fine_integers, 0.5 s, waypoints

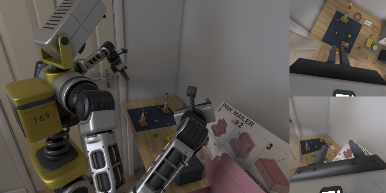R 344 -385 359, 88 46 -13, 47 -78 41, 70. L 449 140 295, 48 -11 -87, -22 -97 0, 12. Base. Camera -157 -646 648, 63 65 -44, 72 -69 0
34443,-38550,35900,-21010,-10179,-20425,7000,44907,14002,29498,29624,-3358,7869,1241,0,0,0

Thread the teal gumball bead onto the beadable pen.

44503,-26813,23715,-23436,-11789,-15053,3300,44907,13993,29499,29620,-3360,7866,0,3,1,-1
